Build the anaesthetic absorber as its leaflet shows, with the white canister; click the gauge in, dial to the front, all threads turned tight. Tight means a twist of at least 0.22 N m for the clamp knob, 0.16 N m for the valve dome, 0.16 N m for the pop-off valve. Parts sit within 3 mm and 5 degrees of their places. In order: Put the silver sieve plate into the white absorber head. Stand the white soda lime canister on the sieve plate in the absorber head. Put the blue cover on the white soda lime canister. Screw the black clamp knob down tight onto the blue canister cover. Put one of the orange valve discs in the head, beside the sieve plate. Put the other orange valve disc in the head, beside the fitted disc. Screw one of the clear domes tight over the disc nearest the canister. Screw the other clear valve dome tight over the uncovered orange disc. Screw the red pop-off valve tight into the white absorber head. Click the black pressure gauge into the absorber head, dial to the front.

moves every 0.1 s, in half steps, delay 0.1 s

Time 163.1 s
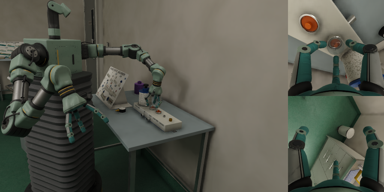C517 R452592420549585481545456422142t500418647i571541647m429541647e377595429 L524615576490598517403494475056t500537647i530480646m469482646e484527613

L520434513501464485500m497498500
L536444521500442475500
L549454528496422469500
L557462534493410465500
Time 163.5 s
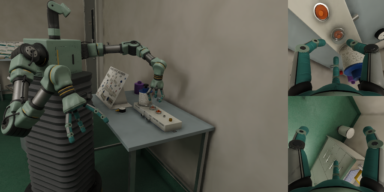C517 R452592420550585481545456422142t500418647i571541647m429541647e377595429 L528606578495599515410503456062t500539646i534480646m466480646e483523615

L558466539492404464500
L554470544491400466500
L547476549489398469500
L537482555485396472500
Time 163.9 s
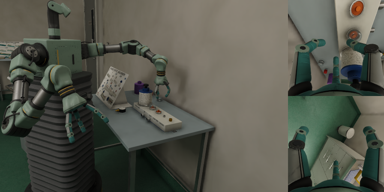C517 R452592420549585481545456422142t500418647i571541647m429541647e377595430 L537601584507599512447514416063t500539646i534480646m466480646e481522621

L529490562486396475500
L519500568484396478500
L510506575484396483500
L503512581483394485500
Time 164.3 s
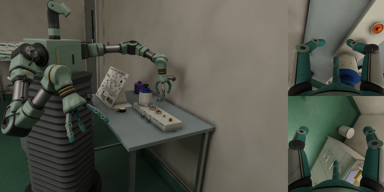C517 R452592420550585481545456422142t500418647i571541647m429541647e377595430 L543600596515598510510509401063t500539646i534480646m466480646e478524630

L499514585484394487500
L496516586484394487500
L496516586484394487500
L496516586484394487500
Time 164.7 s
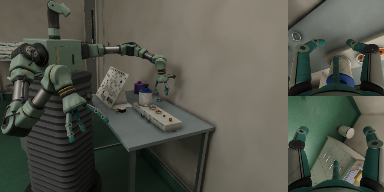C517 R452592420550585481545456422142t500418647i571541647m429541647e377595430 L543603607516598510558499418063t500539646i534480646m466480646e475527636

L495518588484394487500
L496516586482394486500
L496518586481394488500
L496516586481394488500
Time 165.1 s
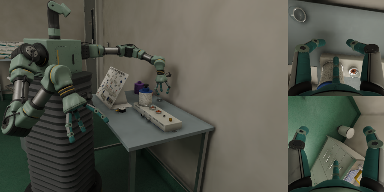C517 R452592421550585481545456422142t500418647i571541647m429541647e377595430 L543606623517598510595487472063t500539646i534480646m466480646e470531645

L496518586481394488500
L494516585483394489500
L494516585481394488500
L493516587481394488500e485514519
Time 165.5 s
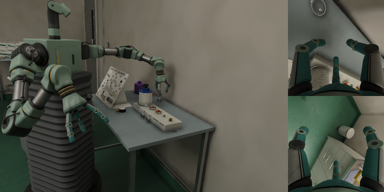C517 R452592421550585481545456422142t500418647i571541647m429541647e377595430 L542609635517598510596481523063t500539646i534480646m466480646e467534649

L496516586482394486500
L496516586484394487500
L497516584481394488500
L495516583481396488500
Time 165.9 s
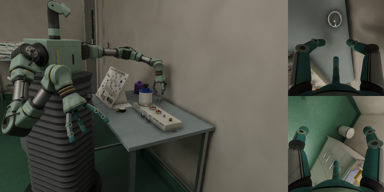C517 R452592421550585481545456422142t500418647i571541647m429541647e377595430 L542613651518598510559481578063t500539646i534480646m466480646e464537653

L494516580481402488500
L494518571485412490500
L496524556489430492500
L498534535492454494500
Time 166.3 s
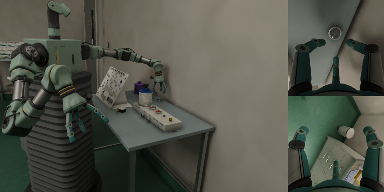C517 R452592421550585481545456422142t500418647i571541647m429541647e377595430 L542616662518598510517487598063t500539646i534480646m466480646e463539654

L497534519497474496500
L496522507
hold
hold
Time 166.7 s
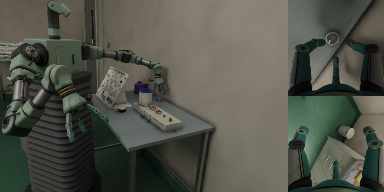C517 R452592421549585481545456422142t500418647i571541647m429541647e377595430 L542621665518598511501489599063t500539646i534480646m466480646e463543653

hold
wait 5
L496494495
hold
hold
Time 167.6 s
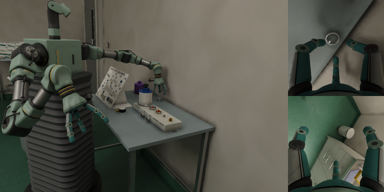C517 R452592421549585481545456422142t500418647i571541647m429541647e377595430 L542621665518598511501489599063t500539646i534480646m466480646e463543653

hold
L496518495498500499500
L496538495
L496552495
L496550495
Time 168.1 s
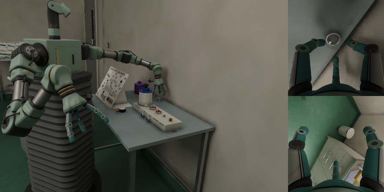C517 R452592421550585481545456422142t500418647i571541647m429541647e377595430 L542624665519598510501490599063t500539646i534480646m466480646e463544653

L496534498
L496518498500500500500
hold
Lt500496500i497502500m503502500
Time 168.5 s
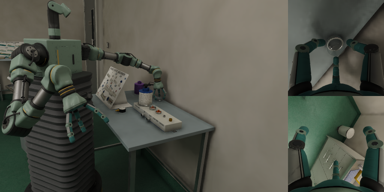C517 R452592421549585481545456422142t500418647i571541647m429541647e377595430 L542631664518598510501490599063t500539646i534480646m466480646e465549650

Lm504502500
Lt500496500i496503500m504502500
Lt500496500i496503500m504502500
Lt500496500m504502500
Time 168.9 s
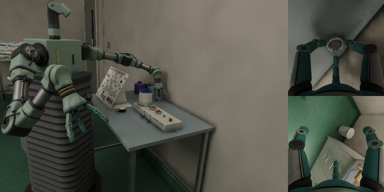C517 R452592421549585481545456422142t500418647i571541647m429541647e377595430 L542631664518598510501490599055t500535646i531482646m469482646e465549650

Lt500496500i496502500m504502500
Lt500496500i496502500m504502500
Lt500499500m504502500
Lt500498499m503502499
Lt500494498i492505497m508505497
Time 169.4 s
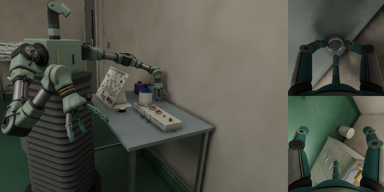C517 R452592421549585481545456422142t500418647i571541647m429541647e377595430 L542631664518598510501490599047t500532647i527484647m473484647e465549650

Lt500489497i487508495m513508495
Lt500489497i487508495m513508495
hold
hold
L496474498
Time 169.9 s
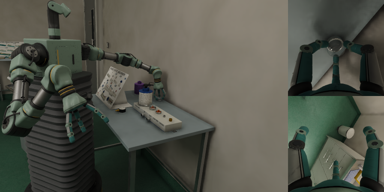C517 R452592421549585481545456422142t500418647i571541647m429541647e377595430 L542631664518598510501490599045t500531646i526485646m474485646e465549650

L497452494
L494436481500498500500
L493432462500496500500
L491432435500490500500
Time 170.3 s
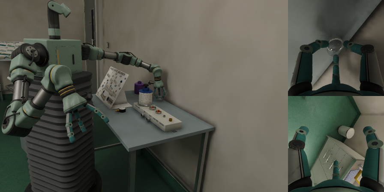C517 R452592421549585481545456422142t500418647i571541647m429541647e377595430 L541625663518598510501490599045t500531646i526485646m474485646e463544653

L491432410500486500500
L488432392499484502500
L486430380499482502500
L486430375499482502500
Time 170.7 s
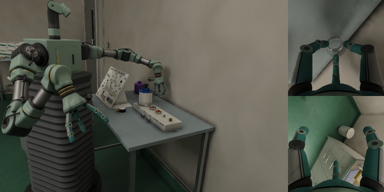C517 R452592421549585481545456422142t500418647i571541647m429541647e377595430 L540615649517598511494490599045t500531646i526485646m474485646e463538654

L485430373500482500500e525464473
L485434373500480500500
L484440370500480500500
L484450366500480500500
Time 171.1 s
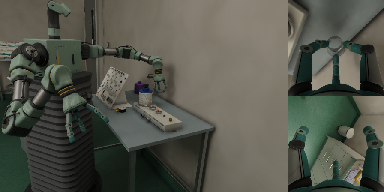C517 R452592421549585481545456422142t500418647i571541647m429541647e377595430 L538604629516598512483490598045t500531646i526485646m474485646e467533650

L485458364500480500500
L486468362500480500500
L484478361500480500500
L485490359500482500500
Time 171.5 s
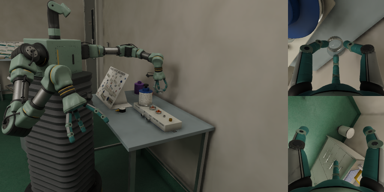C517 R452592421549585481545456422142t500418647i571541647m429541647e377595430 L537599610514598514473490596045t500531646i526485646m474485646e471531643

L485502359500482500500
L484512358500482500500
L484516361500482500500
L483520363500482500500e539512387
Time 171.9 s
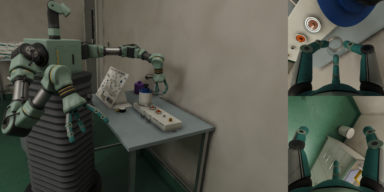C517 R452592420549585481545456422142t500418647i571541647m429541647e377595430 L535599588513598516464490593045t500531646i526485646m474485646e479531629

L485522368498482499500
L487522387498484499500
L489524409498488499500
L491532439500492500500
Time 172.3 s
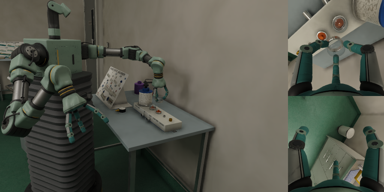C517 R452592420549585481545456422142t500418647i571541647m429541647e377595429 L533603565511598517454490588045t500531646i526485646m474485646e484534609

L495536466
L497528485
hold
hold
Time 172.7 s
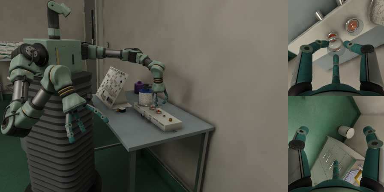C517 R452592420550585481545456422142t500418647i571541647m429541647e377595429 L532608558510598517452490587045t500531646i526485646m474485646e485537604

hold
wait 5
L497498505
L499498506
hold
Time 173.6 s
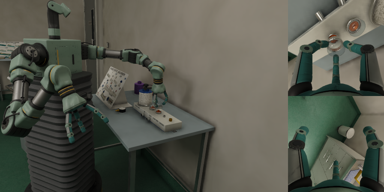C517 R452592420550585481545456422142t500418647i571541647m429541647e377595429 L532609559510598517452490587045t500531646i526485646m474485646e485537605

hold
hold
L497510501
L500522500
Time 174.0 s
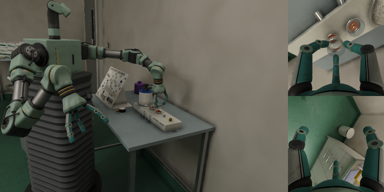C517 R452592420550585481545456422142t500418647i571541647m429541647e377595429 L532609559510598517452490587045t500531646i526485646m474485646e485537605

L500532500
L500534500
L499530502
L499524502
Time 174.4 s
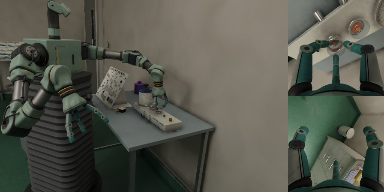C517 R452592420550585481545456422142t500418647i571541647m429541647e377595429 L533614559510598517452490587045t500531646i526485646m474485646e485540604

L499520502
L497514501
L497510501
hold
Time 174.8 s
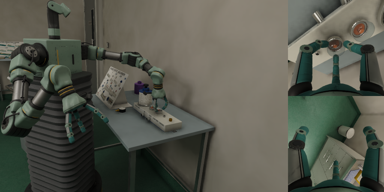C517 R452592420550585481545456422142t500418647i571541647m429541647e377595429 L533618559510598517452490587045t500531646i526485646m474485646e485543603

hold
L498502504503542506500
L498502504508586515500
L498500504511620522500
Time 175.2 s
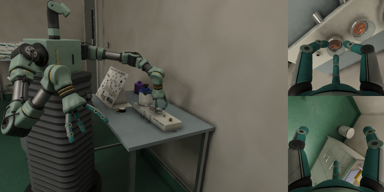C517 R452592420550585481545456422142t500418647i571541647m429541647e377595430 L533618559511598517467488594045t500531646i526485646m474485646e485542603

L499500502515634523500
L498500504517640524500
L498500504517642524500
L500500504517642524500t500489496m510506497
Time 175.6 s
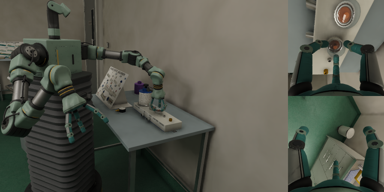C517 R452592420550585481545456422142t500418647i571541647m429541647e377595430 L533618558511598516541481589044t500531647i527485646m474486645e485539603

L500500504517642524500
L498500504517642524500
L498500504517642524500
L498500504517640524500i487509494
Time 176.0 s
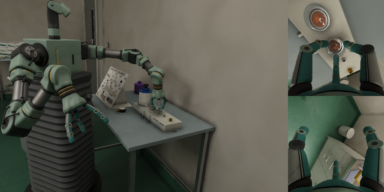C517 R452592420550585481545456422142t500418647i571541647m429541647e377595430 L533618558511598516589483541044t500530646i527485647m474486644e485537602

L499500502517640524500
L499500502517640524500
L501500503518642523500
L498500504518642523500
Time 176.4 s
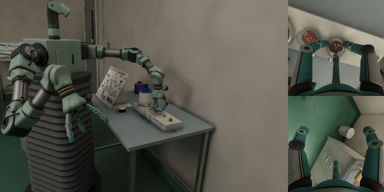C517 R452592420550585481545456422142t500418647i571541647m429541647e377595430 L533618558510598515590497457044t500529645i527485647m474485645e485534601

L498502504518642523500
L498502504519642524500
L498502504519642524500t500492498i486510494m513506497
L498502504518640523500
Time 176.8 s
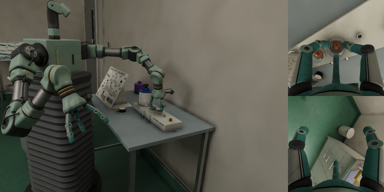C517 R452592420550585481545456422142t500418647i571541647m429541647e377595430 L533618558510598516533512406044t500528645i526484647m473485646e486531600

L498502504517640524500
L498502504517640524500
L500502504518642523500
L500502504518642523500t500493499m515507495
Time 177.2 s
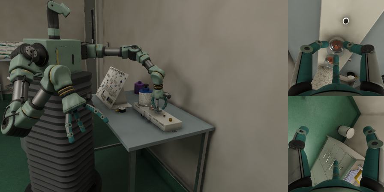C517 R452592420550585481545456422142t500418647i571541647m429541647e377595430 L532618558510598516457518411044t500528645i526484646m472485647e486530598

L500502504518642523500
L500502504518642523500i488510494m516506494
L500502504518640523500
L500502504518640523500
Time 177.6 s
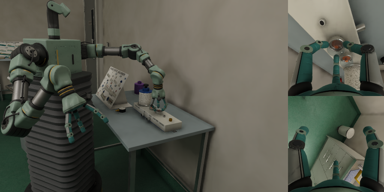C517 R452592420550585481545456422142t500418647i571541647m429541647e377595430 L533618558510598516410516460044t500530646i525485645m472485647e486528598

L500502504518634523500i490508496m517504494
L500502504514598516500
L500502504509558509500
hold
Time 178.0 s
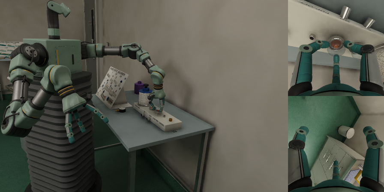C517 R452592420550585481545456422142t500418647i571541647m429541647e377595430 L533618558510598516403506525044t500531646i525486644m473486647e485527597

Lt500490497i490505498
hold
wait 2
L498502504503498499500t500495498i495503499m508502497
L498500504501496498500t500501500i499500500m501500500
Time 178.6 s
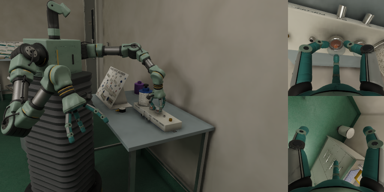C517 R452592420550585481545456422142t500418647i571541647m429541647e377595430 L533618558510598516405504532044t500531646i525486644m473486647e485527597

Lt500502500i501499500m499499500
L498500504501488498500t500503500i502499500m498499500
L498498504497452492500t500504500i503498500m497498499
L498498504492410485500t500503500m497498500
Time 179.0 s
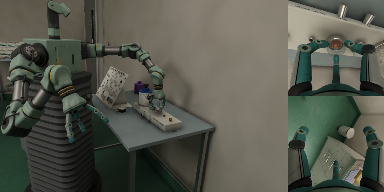C517 R452592420550585481545456422142t500418647i571541647m429541647e377595429 L533618559510598517403506524050t500534646i528485644m471485647e486527596

L497496501489378478500
L497498501486362475500i501499501m497498500
L497498501484358474500i501499502m499498500
L497498501484356474500i501499502m500499499
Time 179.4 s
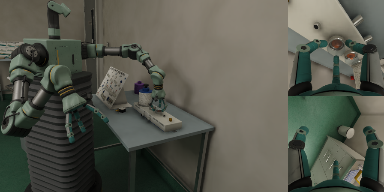C517 R452592420550585481545456422142t500418647i571541647m429541647e377595429 L533618559510598517412517456055t500536646i530483645m468482647e486528597

L496498503484356474500
L497496501483356476500i501499501
L497496501483356476500
L499496502483356476500
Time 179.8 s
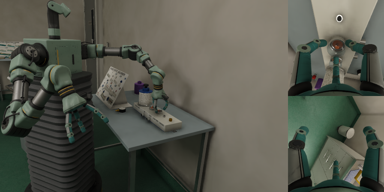C517 R452592420550585481545456422142t500418647i571541647m429541647e377595429 L533618559510598517472519406056t500536646i531482646m468482647e486530598

L497498501486354475500
L496498503486354475500
L497498501486356475500
L498498504484356474500
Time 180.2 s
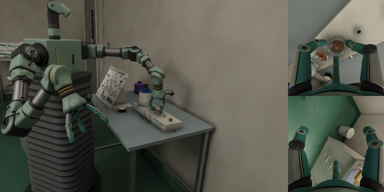C517 R452592420550585481545456422142t500418647i571541647m429541647e377595429 L533618559510598517551510414056t500536646i532482647m468482646e486532599

L499498502484356474500
L496498503484356474500
L497498501483356476500
L497496501483356476500
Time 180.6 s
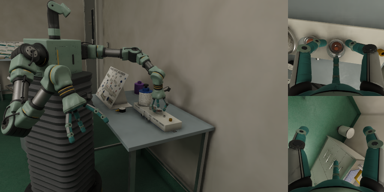C517 R452592420550585481545456422142t500418647i571541647m429541647e377595429 L533618559510598517594496466056t500536646i532482647m468482646e485534600

L497496501485354477500
L497498501486354475500
L497498501486354475500
L499498502486362475500t500496500i496502500m504502500
